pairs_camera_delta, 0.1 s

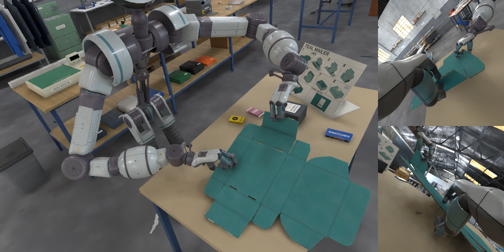R 183 193 1080, 79 59 19, 54 -50 -68, 30, tips 24 23 135, 24 93 137, 8 54 93. L 393 -22 1064, 14 92 37, 62 -37 69, 0, tips 26 -48 133, 29 -66 135, 9 -56 79. Base. Camera 1673, -17 -78 -60

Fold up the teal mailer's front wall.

R: position x=+0 y=-1 z=-1 rotation rx=-0.5 ry=+1.1 rz=-1.3 grip=+1 thumb thumb_x=+0 thumb_y=+0 thumb_z=+0 index index_x=+0 index_y=+1 index_z=+0 middle middle_x=+0 middle_y=+0 middle_z=+0 | L: position x=+1 y=+0 z=+0 thumb thumb_x=+4 thumb_y=-13 thumb_z=-6 index index_x=+1 index_y=+11 index_z=-8 middle middle_x=+0 middle_y=+0 middle_z=+0 | base forward=+0 left=+0 turn_left=+0.0
